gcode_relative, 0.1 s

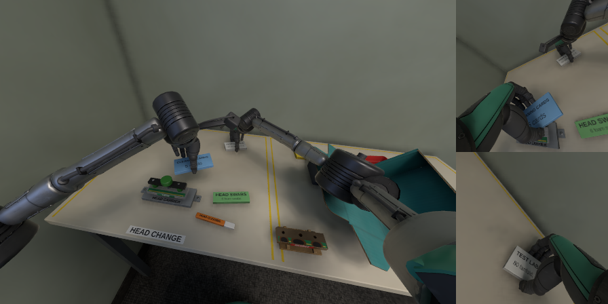R 716 -229 834, 2 1 -100, 100 -6 2, 51, tips 15 6 124, 21 73 126, 4 72 126, -12 72 122, -27 66 109. L 495 -23 973, 2 0 -100, -100 1 -2, 51, tips 14 -7 124, 21 -73 125, 4 -73 125, -12 -73 122, -28 -68 109. Base. Head -15 32. Camera 150 -23 1284, 73 -23 -64, -26 -96 4

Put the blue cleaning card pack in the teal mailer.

T1 G91 G1 X-0.2 Y-0.1 Z1.1 A0.0 B0.0 C0.0 S36.3
T1 M100 (thumb) 0.1 6.1 0.0
T1 M100 (index) 0.0 -2.9 0.1
T1 M100 (middle) 0.0 -1.4 0.2
T1 M100 (ring) 0.0 -1.9 -0.2
T2 G91 G1 X0.0 Y0.0 Z0.0 A0.0 B0.0 C0.0 S36.1
